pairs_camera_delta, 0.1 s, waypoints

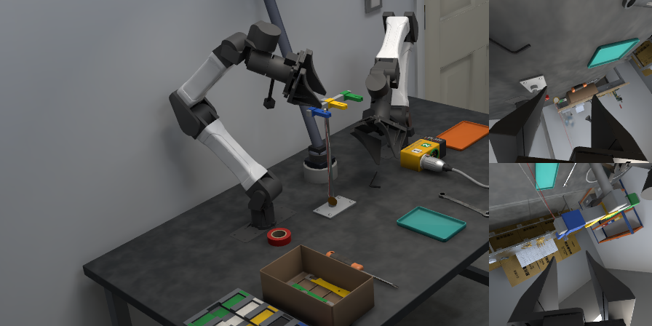R 185 -159 1909, 94 35 -3, 27 -66 70, 50. L 395 -15 2138, -16 92 -35, 53 -22 -82, 75. Camera 1056, -11 -90 -43

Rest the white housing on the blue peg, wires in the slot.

R: position x=+3 y=-15 z=-7 rotation rx=-0.2 ry=-1.1 rz=-0.2 grip=+25
